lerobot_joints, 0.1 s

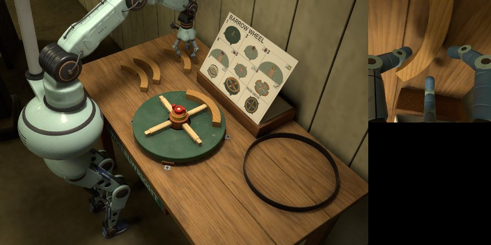R joints -11 54 65 -1 54 24, 616 126 65, 0 0 -100, 98 -20 0, 62, tips 0 -39 146, 34 19 146, -33 20 146. Torso joints 291. Base. Camera -242 -1194 1207, 37 58 -73, 84 -54 0
{"j1.pos": -11.1, "j2.pos": 54.2, "j3.pos": 64.8, "j4.pos": -1.3, "j5.pos": 54.4, "j6.pos": 23.5, "grip.pos": 43, "thumb_x.pos": 0.0, "thumb_y.pos": -38.7, "thumb_z.pos": 146.4, "index_x.pos": 34.1, "index_y.pos": 19.2, "index_z.pos": 146.3, "middle_x.pos": -33.4, "middle_y.pos": 19.6, "middle_z.pos": 146.0, "t1.pos": 291.5, "forward.pos": 0.0, "left.pos": 0.0, "turn_left.pos": 0.0}

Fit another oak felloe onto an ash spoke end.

{"j1.pos": -11.1, "j2.pos": 56.7, "j3.pos": 64.2, "j4.pos": -1.4, "j5.pos": 52.3, "j6.pos": 23.6, "grip.pos": 43, "thumb_x.pos": 0.0, "thumb_y.pos": -38.8, "thumb_z.pos": 146.3, "index_x.pos": 34.2, "index_y.pos": 19.2, "index_z.pos": 146.3, "middle_x.pos": -33.4, "middle_y.pos": 19.6, "middle_z.pos": 146.0, "t1.pos": 291.5, "forward.pos": -0.1, "left.pos": 0.0, "turn_left.pos": 0.0}
